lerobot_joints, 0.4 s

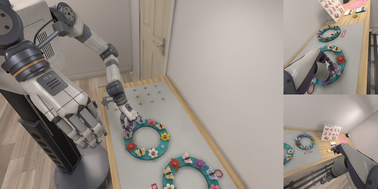R joints 95 58 -67 132 -108 105 -101, 450 -220 506, 0 0 -100, 98 -21 0, 96, tips 15 -12 123, 21 106 124, 4 106 125, -13 107 122, -28 104 102. L joints 20 37 -61 112 12 -55 62, 427 57 99, -6 -26 -96, -98 20 0, 12, tips 15 -26 124, 16 -62 125, 7 -44 67, -10 -42 60, -22 -41 54. Torso joints 891. Base. Camera 649 -390 800, -22 70 -68, 95 30 0
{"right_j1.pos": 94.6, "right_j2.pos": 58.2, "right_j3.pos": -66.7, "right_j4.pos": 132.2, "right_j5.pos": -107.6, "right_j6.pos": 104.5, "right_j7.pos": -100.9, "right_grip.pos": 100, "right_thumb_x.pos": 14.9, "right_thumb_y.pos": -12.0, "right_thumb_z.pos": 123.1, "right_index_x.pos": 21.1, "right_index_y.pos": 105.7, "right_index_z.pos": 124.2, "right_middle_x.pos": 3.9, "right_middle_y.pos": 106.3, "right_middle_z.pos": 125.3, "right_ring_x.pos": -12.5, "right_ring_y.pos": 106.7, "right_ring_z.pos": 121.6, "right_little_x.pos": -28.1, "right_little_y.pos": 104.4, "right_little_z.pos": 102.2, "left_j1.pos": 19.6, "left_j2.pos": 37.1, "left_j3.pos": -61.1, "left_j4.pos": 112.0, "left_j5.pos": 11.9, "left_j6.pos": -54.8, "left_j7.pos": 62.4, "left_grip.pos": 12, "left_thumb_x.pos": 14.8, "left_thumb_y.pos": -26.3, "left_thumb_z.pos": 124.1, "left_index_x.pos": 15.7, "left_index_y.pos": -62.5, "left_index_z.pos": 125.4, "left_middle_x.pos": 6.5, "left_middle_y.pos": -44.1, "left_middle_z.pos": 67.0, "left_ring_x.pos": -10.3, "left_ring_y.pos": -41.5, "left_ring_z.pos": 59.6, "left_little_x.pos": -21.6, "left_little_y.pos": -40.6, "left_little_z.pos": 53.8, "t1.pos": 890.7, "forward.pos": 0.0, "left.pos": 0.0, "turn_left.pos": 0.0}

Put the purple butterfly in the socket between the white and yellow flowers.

{"right_j1.pos": 94.7, "right_j2.pos": 58.2, "right_j3.pos": -66.7, "right_j4.pos": 132.2, "right_j5.pos": -107.5, "right_j6.pos": 104.5, "right_j7.pos": -100.9, "right_grip.pos": 100, "right_thumb_x.pos": 14.9, "right_thumb_y.pos": -12.0, "right_thumb_z.pos": 123.1, "right_index_x.pos": 21.1, "right_index_y.pos": 105.6, "right_index_z.pos": 124.3, "right_middle_x.pos": 3.9, "right_middle_y.pos": 106.3, "right_middle_z.pos": 125.3, "right_ring_x.pos": -12.6, "right_ring_y.pos": 106.7, "right_ring_z.pos": 121.6, "right_little_x.pos": -28.2, "right_little_y.pos": 104.3, "right_little_z.pos": 102.2, "left_j1.pos": 43.1, "left_j2.pos": 39.3, "left_j3.pos": -77.3, "left_j4.pos": 95.5, "left_j5.pos": 59.9, "left_j6.pos": -36.5, "left_j7.pos": 14.6, "left_grip.pos": 0, "left_thumb_x.pos": 15.1, "left_thumb_y.pos": -31.2, "left_thumb_z.pos": 123.1, "left_index_x.pos": 16.3, "left_index_y.pos": -58.1, "left_index_z.pos": 124.0, "left_middle_x.pos": 6.5, "left_middle_y.pos": -44.6, "left_middle_z.pos": 66.5, "left_ring_x.pos": -10.1, "left_ring_y.pos": -41.5, "left_ring_z.pos": 59.8, "left_little_x.pos": -21.3, "left_little_y.pos": -40.5, "left_little_z.pos": 53.5, "t1.pos": 890.3, "forward.pos": 0.1, "left.pos": -0.1, "turn_left.pos": 0.0}
